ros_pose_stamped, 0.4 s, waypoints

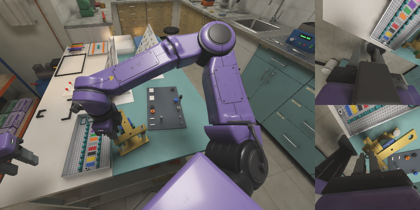R 388 -72 179, 0 0 -100, 78 -62 0, 16. L 453 187 201, 0 0 -100, -16 -99 0, 42. Base. Head -40 49. Camera 110 -50 600, 51 -42 -75, -64 -77 0
right_pose: {position: {x: 0.3880, y: -0.0718, z: 0.1790}, orientation: {x: -0.901, y: -0.434, z: 0.001, w: 0.000}}
right_gripper: {position: 0.0156}
left_pose: {position: {x: 0.4533, y: 0.1867, z: 0.2012}, orientation: {x: -0.997, y: 0.079, z: 0.001, w: 0.000}}
left_gripper: {position: 0.0416}
base: {forward: 0.0000, left: 0.0000, turn_left: 0.000}
head: {pan: -0.698, tilt: 0.850}

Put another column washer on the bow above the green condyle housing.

right_pose: {position: {x: 0.3884, y: -0.0721, z: 0.1531}, orientation: {x: -0.901, y: -0.434, z: 0.000, w: 0.001}}
right_gripper: {position: 0.0134}
left_pose: {position: {x: 0.4536, y: 0.1866, z: 0.2010}, orientation: {x: -0.997, y: 0.078, z: 0.001, w: 0.000}}
base: {forward: -0.0001, left: 0.0001, turn_left: 0.000}
head: {pan: -0.696, tilt: 0.850}
